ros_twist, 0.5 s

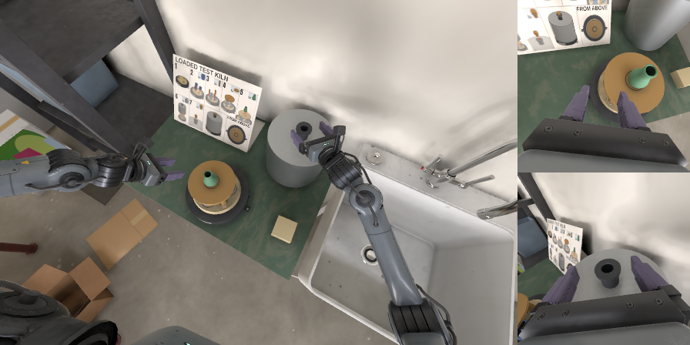R 656 5 285, 74 60 -32, 63 -78 0, 94. L 403 391 218, 54 -30 -79, -49 -87 0, 52. Base. Head 20 66. Camera 216 20 860, 38 14 -91, 34 -94 0

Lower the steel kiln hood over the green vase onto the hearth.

right_twist: {linear: {x: 0.000, y: 0.000, z: 0.000}, angular: {x: 0.00, y: 0.00, z: 0.00}}
right_gripper: {position: 0.094}
left_twist: {linear: {x: 0.005, y: 0.207, z: -0.078}, angular: {x: -0.01, y: -0.05, z: 0.72}}
left_gripper: {position: 0.052}
cmd_vel: {linear: {x: 0.000, y: 0.000}, angular: {z: 0.000}}
head: {pan: 0.00, tilt: 0.00}
